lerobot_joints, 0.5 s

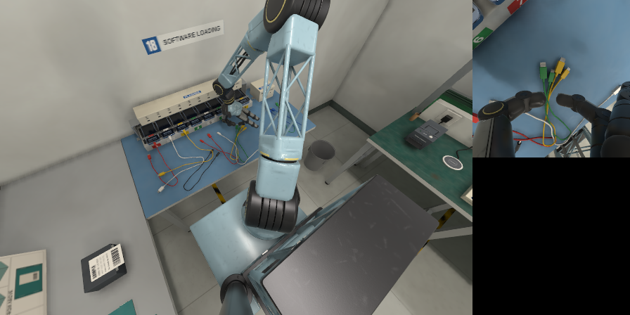R joints 45 42 32 112 -48 48 154, 586 -255 859, -17 -17 -97, -68 -69 24, 16, tips 0 -21 158, 30 125 157, 0 19 160, -30 125 157. Torso joints 494. Base. Camera -4 164 1631, 44 -31 -85, -57 -82 0
{"j1.pos": 44.9, "j2.pos": 42.3, "j3.pos": 31.9, "j4.pos": 112.0, "j5.pos": -47.7, "j6.pos": 48.2, "j7.pos": 153.8, "grip.pos": 11, "thumb_x.pos": 0.0, "thumb_y.pos": -20.8, "thumb_z.pos": 157.6, "index_x.pos": 30.3, "index_y.pos": 124.5, "index_z.pos": 157.2, "middle_x.pos": 0.0, "middle_y.pos": 18.5, "middle_z.pos": 159.8, "ring_x.pos": -30.3, "ring_y.pos": 124.9, "ring_z.pos": 156.9, "t1.pos": 494.3, "forward.pos": 0.0, "left.pos": 0.0, "turn_left.pos": 0.0}

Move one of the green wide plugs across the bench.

{"j1.pos": 42.6, "j2.pos": 46.8, "j3.pos": 28.8, "j4.pos": 110.0, "j5.pos": -47.9, "j6.pos": 46.5, "j7.pos": 161.0, "grip.pos": 10, "thumb_x.pos": 0.0, "thumb_y.pos": -20.3, "thumb_z.pos": 157.7, "index_x.pos": 30.3, "index_y.pos": 124.6, "index_z.pos": 157.3, "middle_x.pos": 0.0, "middle_y.pos": 18.6, "middle_z.pos": 159.7, "ring_x.pos": -30.3, "ring_y.pos": 124.3, "ring_z.pos": 156.7, "t1.pos": 494.1, "forward.pos": 0.0, "left.pos": 0.0, "turn_left.pos": 0.0}
